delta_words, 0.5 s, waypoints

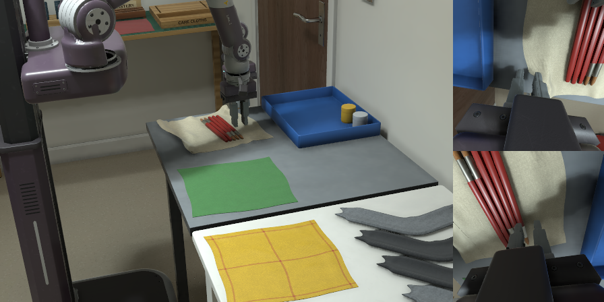R 5 726 1710, 0 100 4, 94 -1 33, 20. L 16 723 1846, 6 99 -8, -97 4 -26, 18. Base. Camera 766, -2 43 90, 100 5 0

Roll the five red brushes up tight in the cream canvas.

R left 73 up 2 away 15 tipnear 2 ccw 4 tipleft 1 L left 30 up 6 away 29 tipnear 1 open 4 B500500500
